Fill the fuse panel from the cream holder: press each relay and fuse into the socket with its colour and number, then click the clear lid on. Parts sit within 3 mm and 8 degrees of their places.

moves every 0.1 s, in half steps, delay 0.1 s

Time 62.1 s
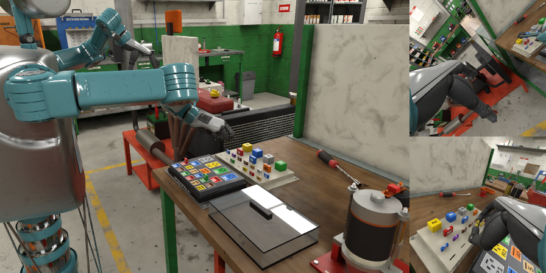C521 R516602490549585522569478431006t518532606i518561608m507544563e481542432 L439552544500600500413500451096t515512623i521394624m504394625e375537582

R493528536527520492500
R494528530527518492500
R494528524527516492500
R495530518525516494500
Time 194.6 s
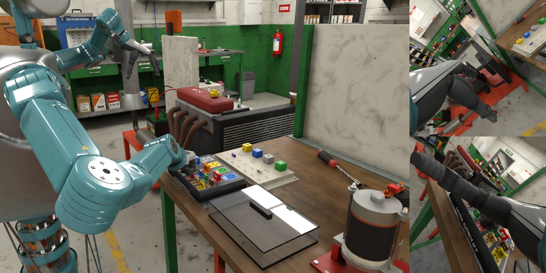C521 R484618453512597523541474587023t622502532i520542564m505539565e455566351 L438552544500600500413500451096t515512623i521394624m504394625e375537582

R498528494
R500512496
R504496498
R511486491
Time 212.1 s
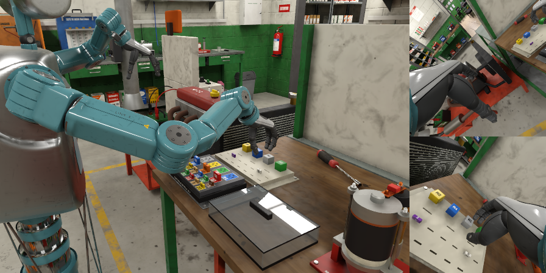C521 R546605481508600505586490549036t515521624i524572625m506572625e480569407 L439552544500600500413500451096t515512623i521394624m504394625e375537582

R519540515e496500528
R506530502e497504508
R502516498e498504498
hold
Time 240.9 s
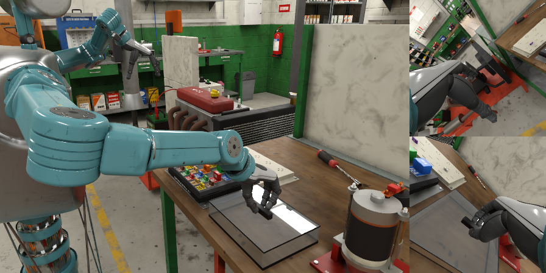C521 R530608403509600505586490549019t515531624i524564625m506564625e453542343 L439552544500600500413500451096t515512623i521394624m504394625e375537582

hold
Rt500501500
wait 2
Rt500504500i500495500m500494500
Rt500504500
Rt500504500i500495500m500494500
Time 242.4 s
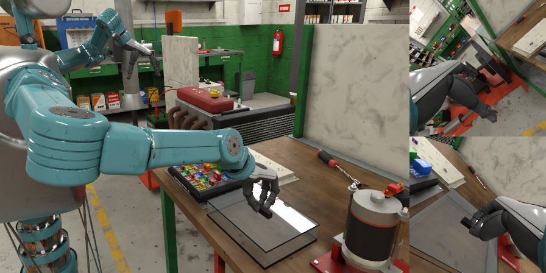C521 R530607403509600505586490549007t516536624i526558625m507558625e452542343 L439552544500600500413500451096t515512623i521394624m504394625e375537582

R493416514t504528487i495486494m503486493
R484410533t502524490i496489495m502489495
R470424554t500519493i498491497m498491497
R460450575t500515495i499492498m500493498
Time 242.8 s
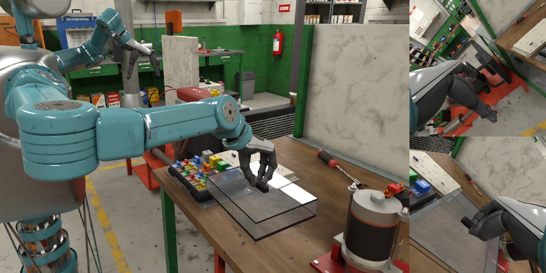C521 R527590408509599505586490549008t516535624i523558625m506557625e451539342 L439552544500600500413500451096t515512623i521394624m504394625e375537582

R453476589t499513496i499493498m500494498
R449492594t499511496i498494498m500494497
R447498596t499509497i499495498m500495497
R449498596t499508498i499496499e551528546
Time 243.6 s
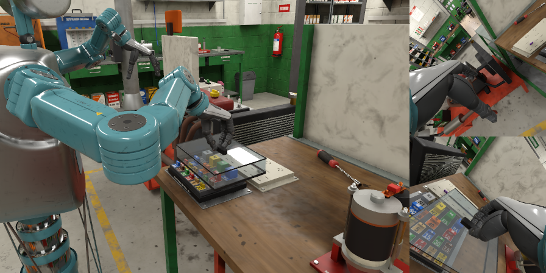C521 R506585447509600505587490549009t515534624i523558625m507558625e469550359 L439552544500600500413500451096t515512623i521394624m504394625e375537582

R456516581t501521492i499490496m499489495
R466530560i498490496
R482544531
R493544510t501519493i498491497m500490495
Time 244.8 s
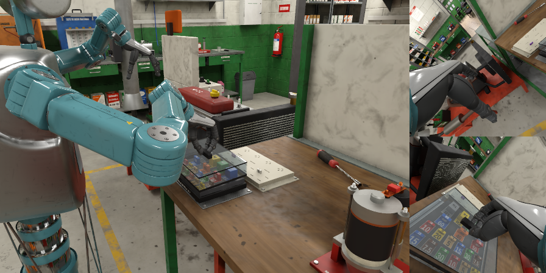C521 R497596463509600505587490548009t515533624i524557625m507558625e477561376 L439552544500600500413500451096t515512623i521394624m504394625e375537582

R504510500500504500500t500515495
R502514500
R500516500t500516495
R500516498t501517494i499493497m499491496
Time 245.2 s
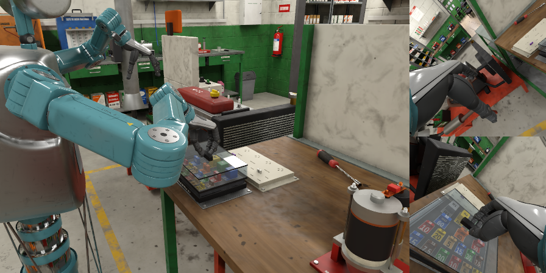C521 R498598463509599505588490547009t515534624i524558625m507558625e477562376 L439552544500600500413500451096t515512623i521394624m504394625e375537582

R500512498
hold
Rt501519493m499490495
Rt501521493i498492498m499489495
Rt501521492i498491497
R500502502m499488494
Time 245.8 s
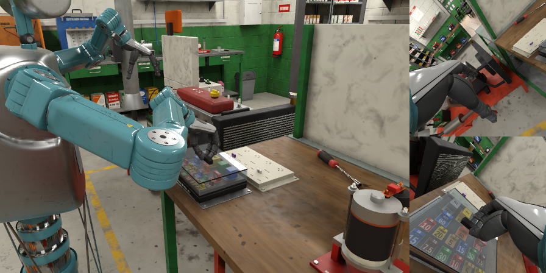C521 R498601463509600505588490547009t515534624i524558625m506558625e476563376 L439552544500600500413500451096t515512623i521394624m504394625e375537582

R500508500t501519493i498492497m499489495
R500514500t501517494m500490495
R500520498t501516495i498493498
R502526496m500491496
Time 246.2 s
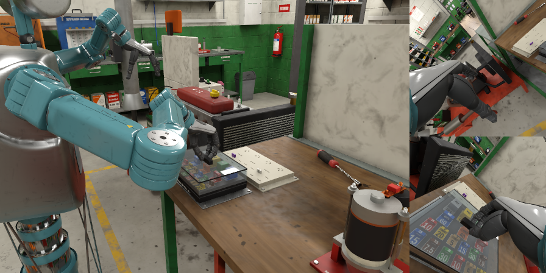C521 R498602464509599505588490547009t515534624i524558625m506558625e476563376 L439552544500600500413500451096t515512623i521394624m504394625e375537582

R500532496
R500536496i499492497
hold
R502524496t502517494
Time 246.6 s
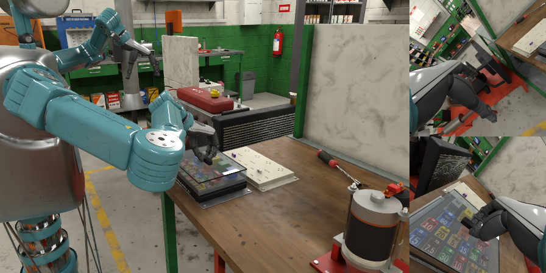C521 R497603464510599506587488547008t515534624i524557625m507557625e476564376 L438552544500600500413500451096t515512623i521394624m504394625e375537582

R504508496t502519493i498491496m499490496
R504498496t502520493
R502494498t502522492i498490496m499489495
R502492498t502523491m499488495
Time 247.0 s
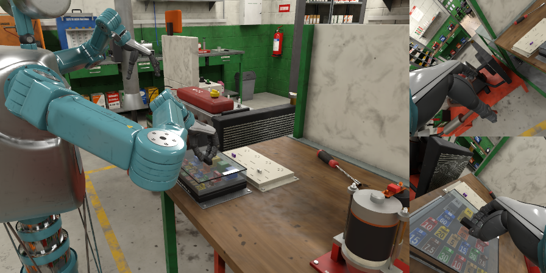C521 R498602464509600505588490547009t516534624i524557625m507557625e476563376 L439553544500600500413500451096t515512623i521394624m504394625e375537582

hold
Rt501521492m499489495
Rt501520493i498491497
Rt501518494m499490495
R502496498t500509498i499496499m499495498
R500498498t500501500i500500499m500499500
Rt500499500i500501500m500501500
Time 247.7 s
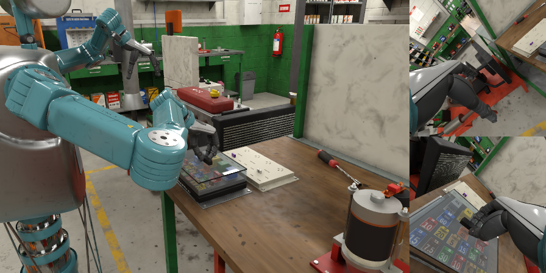C521 R498602464509600505588490547010t516533625i524558626m507558626e476563376 L439552544500600500413500451096t515512623i521394624m504394625e375537582

Ri500502500m500502500
R500498500t500498499i500502500m500502499
R500496500t500498499i500503499m500502499
R500486500t500492500i500508500m500509500
R500474500t499487500i500513500m500514500
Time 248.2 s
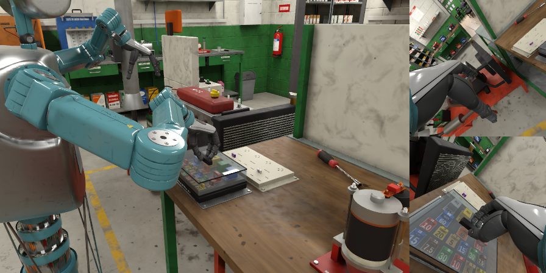C521 R498601463509599505588490547015t516531624i524561625m507561625e476563376 L439552544500600500413500451096t515512623i521394624m504394625e375537582

R504454494t499484500i500517500m500517500
R511430485t500482500i499518500m500517500
R520416475t500484500i499517500m500516500
R529416462t500490500
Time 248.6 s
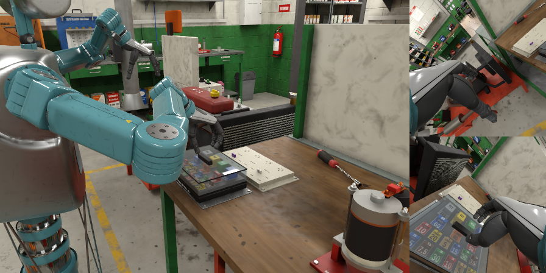C521 R498594462509599505588490547044t515517624i524576625m507576625e477559375 L439552544500600500413500451096t515512623i521394624m504394625e375537582

R533428456i500505500
R533442456
R529460462
R522476474
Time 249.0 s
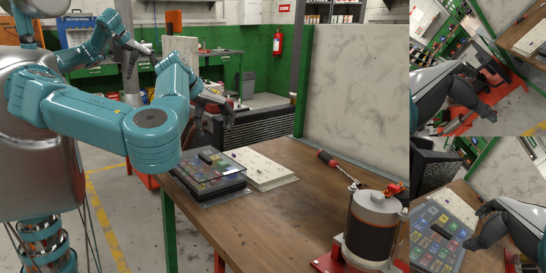C521 R504577454509599505588490547070t515504624i524589625m507589625e475550369 L439552544500600500413500451096t515512623i521394624m504394625e375537582

R513486485
hold
hold
hold
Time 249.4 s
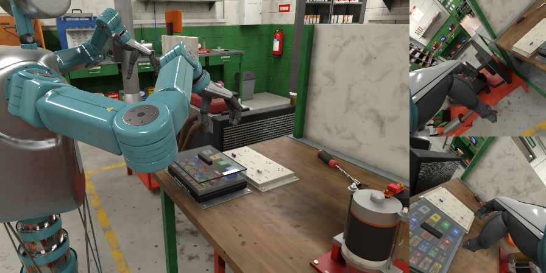C521 R508572449509599505588490547070t515504624i524589625m507589625e474548366 L439552544500600500413500451096t515512623i521394624m504394625e375537582

hold
hold
R498502500
hold
R500502500
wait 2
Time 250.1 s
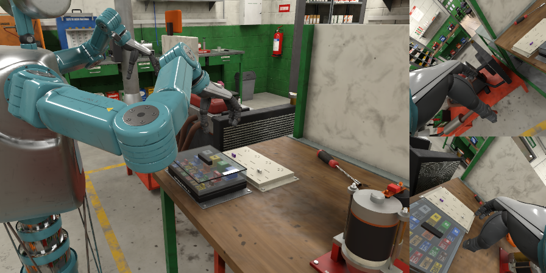C521 R508572449509599505588490547070t515504624i524589625m507589625e474549366 L439552544500600500413500451096t515512623i521394624m504394625e375537582

hold
hold
hold
hold
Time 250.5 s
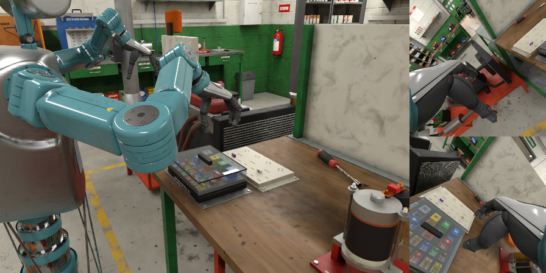C521 R508573449509599505588490547070t515504624i524589625m507589625e474549366 L439552544500600500413500451096t515512623i521394624m504394625e375537582

hold
hold
hold
hold
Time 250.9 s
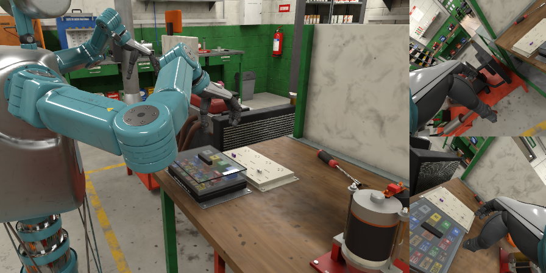C521 R508573449509599505588490547070t515504624i524589625m507589625e474549366 L439552544500600500413500451096t515512623i521394624m504394625e375537582

done
